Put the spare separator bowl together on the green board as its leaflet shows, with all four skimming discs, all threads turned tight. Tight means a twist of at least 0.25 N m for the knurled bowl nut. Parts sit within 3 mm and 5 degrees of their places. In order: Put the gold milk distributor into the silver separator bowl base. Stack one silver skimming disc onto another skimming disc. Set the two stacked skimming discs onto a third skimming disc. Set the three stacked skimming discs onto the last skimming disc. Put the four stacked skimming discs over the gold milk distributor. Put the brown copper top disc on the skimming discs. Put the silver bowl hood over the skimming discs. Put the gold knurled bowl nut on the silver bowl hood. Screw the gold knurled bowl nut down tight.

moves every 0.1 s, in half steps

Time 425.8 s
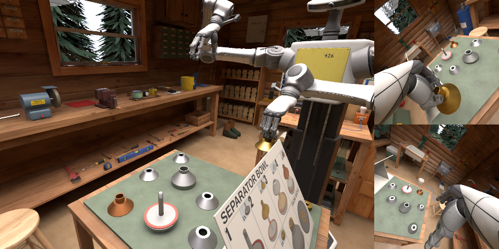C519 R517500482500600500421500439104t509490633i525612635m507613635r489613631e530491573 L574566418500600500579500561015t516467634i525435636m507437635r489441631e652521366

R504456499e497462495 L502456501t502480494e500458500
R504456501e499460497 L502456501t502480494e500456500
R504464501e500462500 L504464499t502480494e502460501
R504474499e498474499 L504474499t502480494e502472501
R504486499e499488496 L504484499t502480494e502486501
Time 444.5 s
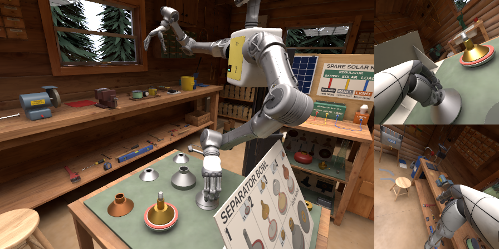C519 R443490594500600500401500488104t509490633i525612635m507613635r489613631e501481666 L517619396499593463500537593005t517461634i524440635m507440635r489444631e570532390

Lr500499500
L503502499502500501500t500501500i500499500m500499500r500498500
L501502496506500500500i500499500m500499500r500498500
L502502494513500500500t500503500i500497500m500497500r500496500
L501502492515500499500t499504499i499496499m500496499r500496500
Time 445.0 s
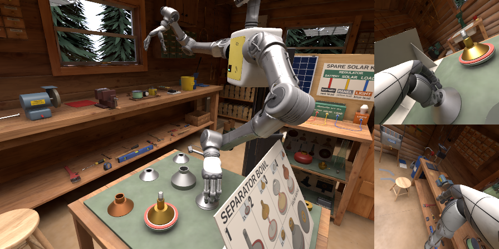C519 R443490594500600500401500488104t509490633i525612635m507613635r489613631e501481666 L518621395499595468500532595010t516463634i525436635m507437635r489441631e571530389

L501502492515500499500t499504499
L501500492515500499500t499504499i500499500m500499500
L503500492515500499500
Lt500501500
Lt500499501i500499500m500499500r500499500
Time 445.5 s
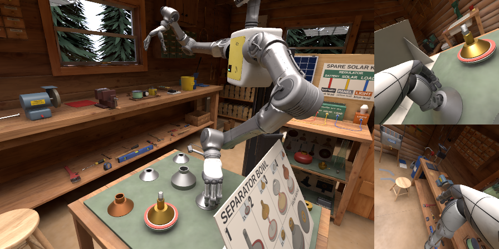C519 R443489594500600500401500488104t509490633i525612635m507613635r489613631e501481666 L518622394500598480500520598018t516468633i524434635m507434635r489438631e573525387

Lt500498501i500499500r500498500
Lr500496500
Lt500500501i501500500m500501500r500502500
Lt500499500i501503500m500504500r500505500
L501500503t500499500
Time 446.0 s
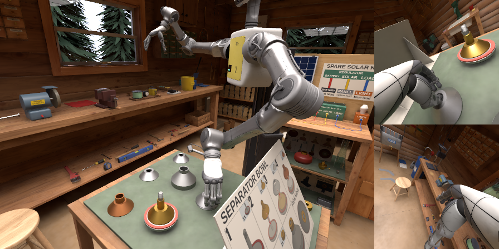C519 R443489594500600500401500488104t509490633i525612635m507613635r489613631e501481666 L518622394500598480500520598016t516467635i525434635m507435635r489438632e573525387

Lt500500499i500504501m500504501r500506500
Lt500501500i500504500m500504500
L501500503502500501500t500501500i500505500m500499500
L501500504i500506500
Lt500498500i499501500m500501500
